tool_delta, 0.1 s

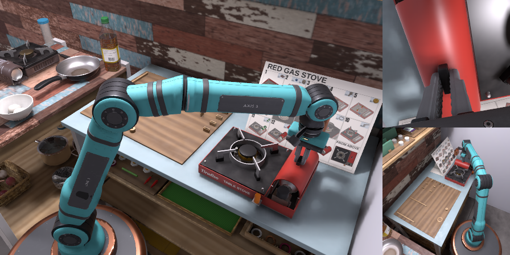R 348 718 710, 0 100 1, -82 -1 57, 11. Camera 830, 0 64 77, 100 0 0

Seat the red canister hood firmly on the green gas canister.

R500501501500500500510
